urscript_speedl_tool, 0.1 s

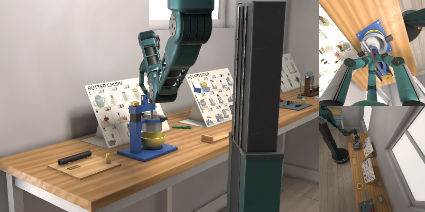R -36 318 1724, -1 100 1, -20 1 -98, 4, tips 0 -7 151, 14 8 151, -6 3 151. Base. Camera 567, 0 21 98, 100 0 0

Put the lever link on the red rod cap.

speedl(in_tool([-0.001, -0.001, 0.004, 0.00, 0.00, 0.00]), a=5)
rq_move(211)
set_thumb([0.000, -0.048, 0.012])
set_index([0.042, 0.026, 0.020])
set_middle([-0.058, 0.032, 0.017])
set_base([0.000, 0.000, 0.00])
